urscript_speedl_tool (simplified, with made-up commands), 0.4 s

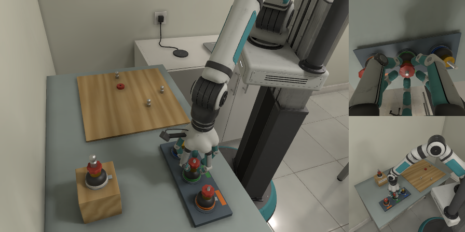R 110 587 498, 0 100 0, 68 0 73, 43, tips 0 -29 146, 28 -9 146, 17 24 146, -17 23 146, -28 -9 146. Base. Camera 668, 5 64 77, 100 -8 0

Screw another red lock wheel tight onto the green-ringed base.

speedl(in_tool([0.000, 0.000, 0.000, 0.00, 0.00, 0.08]), a=5)
rq_move(199)
set_thumb([0.000, 0.013, 0.000])
set_index([-0.010, 0.005, 0.000])
set_middle([-0.005, -0.007, 0.000])
set_ring([0.005, -0.008, 0.001])
set_little([0.010, 0.005, 0.000])
set_base([0.000, 0.000, 0.000])
